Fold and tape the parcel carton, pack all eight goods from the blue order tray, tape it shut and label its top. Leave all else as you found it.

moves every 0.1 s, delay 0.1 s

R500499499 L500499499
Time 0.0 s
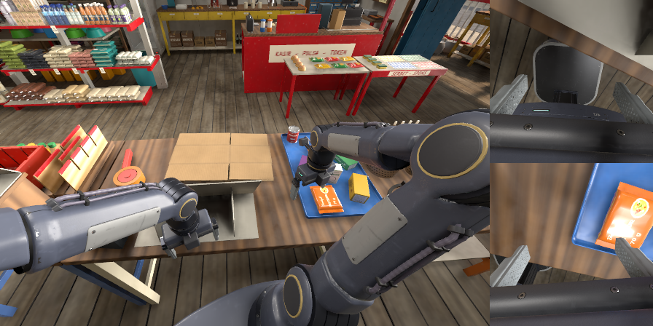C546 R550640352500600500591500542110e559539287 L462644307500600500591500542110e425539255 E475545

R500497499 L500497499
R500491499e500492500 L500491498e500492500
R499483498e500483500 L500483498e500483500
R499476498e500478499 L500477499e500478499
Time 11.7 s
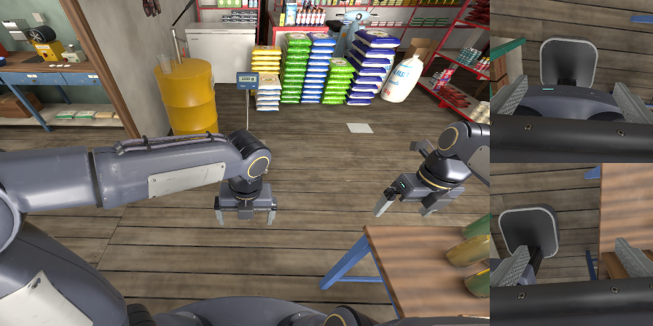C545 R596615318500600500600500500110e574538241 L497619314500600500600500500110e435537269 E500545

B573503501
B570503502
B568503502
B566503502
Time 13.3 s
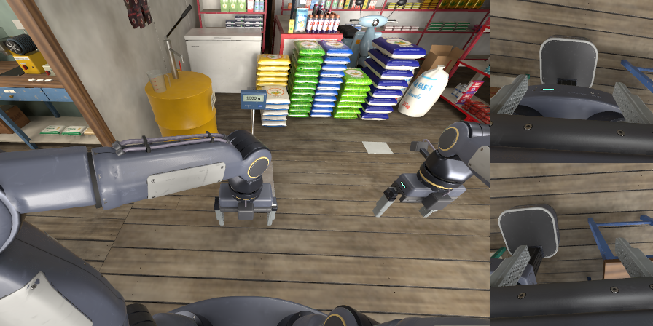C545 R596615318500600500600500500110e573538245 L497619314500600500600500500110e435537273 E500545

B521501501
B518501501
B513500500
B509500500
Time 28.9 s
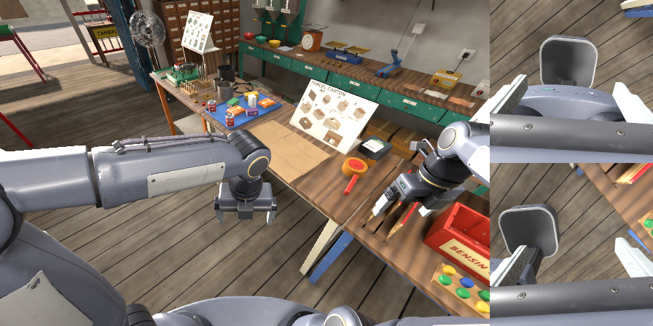C545 R596616319500600500600500500110e572538246 L497619314500600500600500500110e434537274 E500545

B521535462
B524540456
B528545451
B532550445
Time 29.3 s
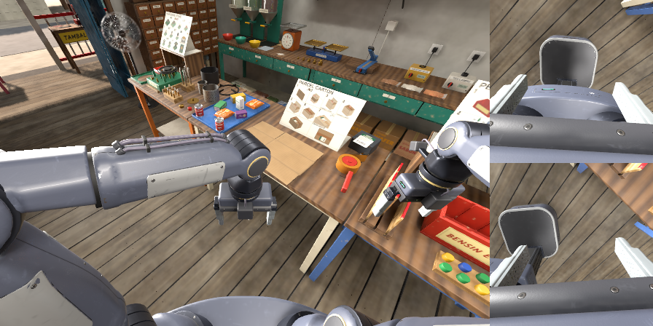C545 R596615318500600500600500500110e573538246 L497619314500600500600500500110e434537273 E500545

B534553442
B537557437
B538558436
B539560434
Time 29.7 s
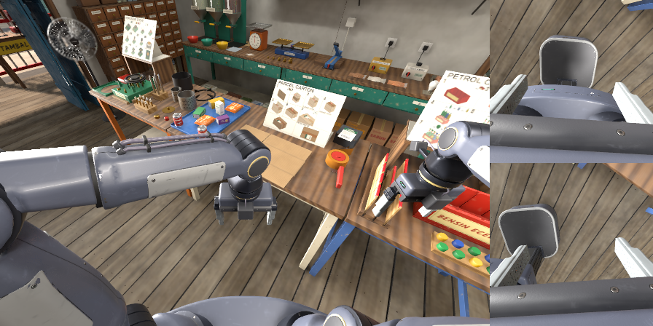C545 R596615318500600500600500500110e577538246 L497619314500600500600500500110e437537270 E500545

B539561433
B539561432
B539560433
B538558436
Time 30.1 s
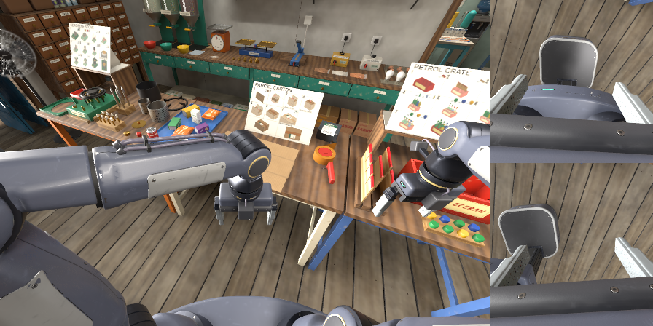C545 R596615318500600500600500500110e574538246 L497619314500600500600500500110e435537273 E500545

B536555439
B533552443
B530548447
B527544452
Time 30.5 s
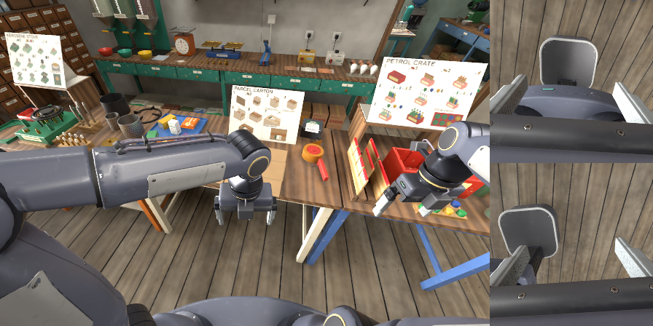C545 R596615318500600500600500500110e576538246 L497619314500600500600500500110e437537270 E500545

B524538459
B521533464
B516526472
B511519479
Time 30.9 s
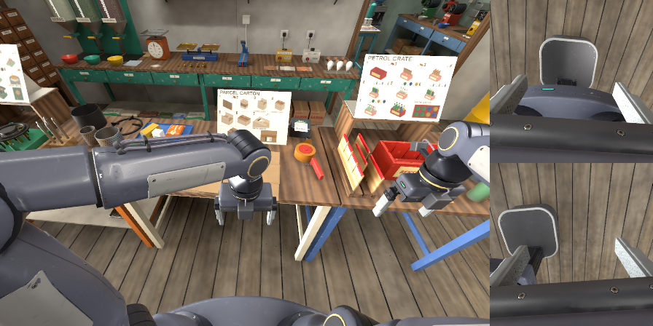C545 R596615318500600500600500500110e576538245 L497619314500600500600500500110e436537271 E500545

B507512487
B503506494
hold
hold
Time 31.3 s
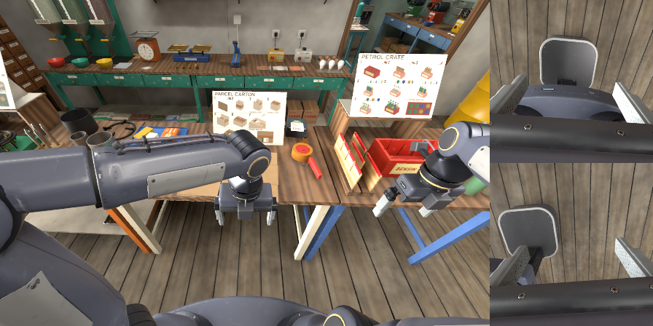C545 R596615318500600500600500500110e574538245 L497619314500600500600500500110e435537273 E500545

hold
hold
hold
hold
R497509503501499501460 L488508510499501497460
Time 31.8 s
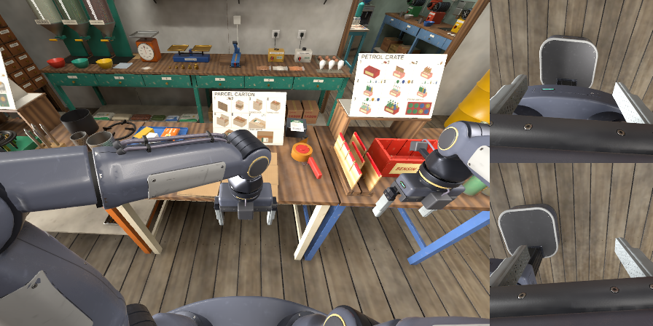C545 R596615318500600500600500500110e573538246 L497619314500600500600500500110e435537273 E500545

R494519508501499502460 L477516522498501494460
R492523510501499502460 L470520527497501493460
R492523510502499502460 L468520525498501493460
R492522509502499502460 L468519521499501493460
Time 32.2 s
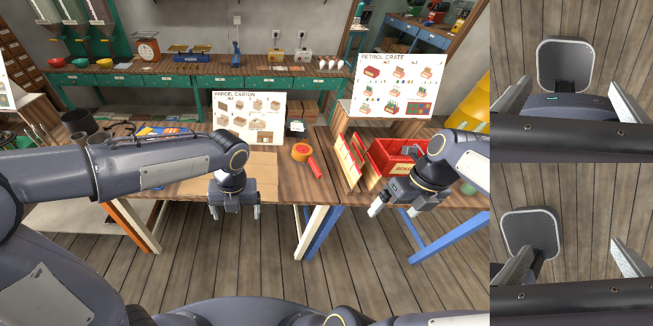C545 R594622321498600501600502501092e575538250 L489624322507600497600493499090e431538275 E500545

R492523507502499502460 L466519520500500493460
R492523507502499503460 L464520518501500494460
R491523506502499503460 L463521516502500494460
R491522506502500503460 L462520513502500495465
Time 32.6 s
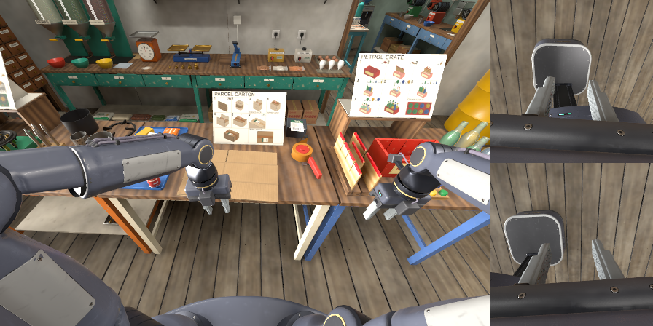C545 R591632325494600503600506503045e577539255 L475633331516599496599483498034e426539276 E500545

R491522506502500503470 L460520511502499495500
R491521505503500504500 L460520509503499495500
R490521503503501504500 L459520506504499496500
R490520502503501504500 L458519503505499497500
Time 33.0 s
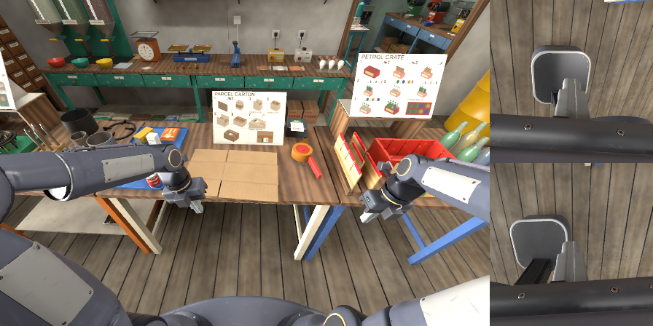C545 R588642328489599506599511504000e579540261 L459642336525597499597475498000e421541276 E500545

R490520503503501504500 L457519501505498498500
R489520503503501504500 L456520498505498499500
R489519502503501505500 L456519495505498499500
R489517502503502505500 L457518492505498500500
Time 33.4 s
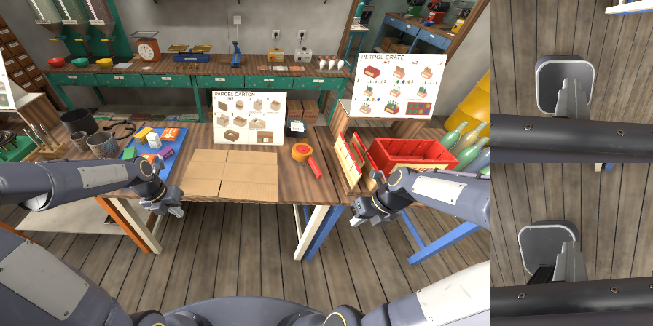C545 R583651330483598510599517502000e581542266 L441651337528596506596472499000e416543275 E500545

R489516501503502504500 L457518490505498501500
R489516501504502504500 L457518487505498502500
R490515501504502505500 L458517485505498502500
R494509500 L475509489503498502500
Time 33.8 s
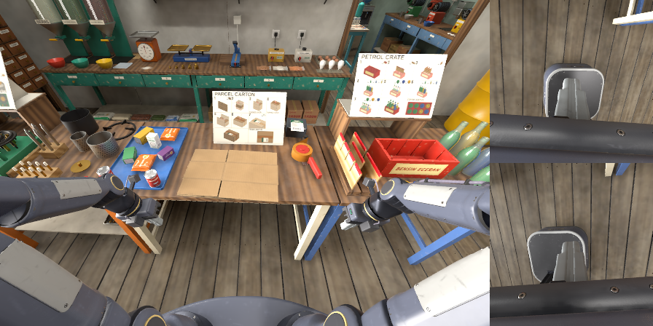C545 R579658331478596514597522501000e584544270 L425658334528595513596472499000e411544273 E500545

L491503495
hold
hold
hold
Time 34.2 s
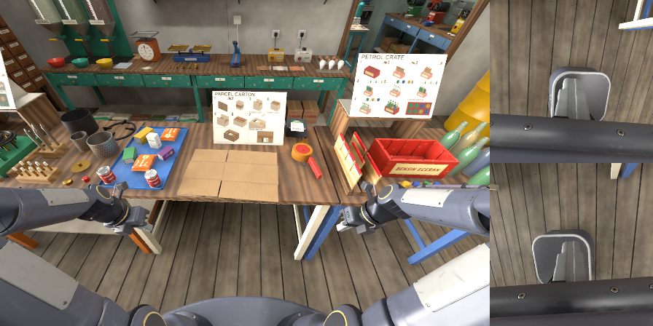C545 R577661331474595517597526500000e585545272 L416661331525595517597474500000e410544272 E500545

hold
hold
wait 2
L500499499 B505501499
B517502498
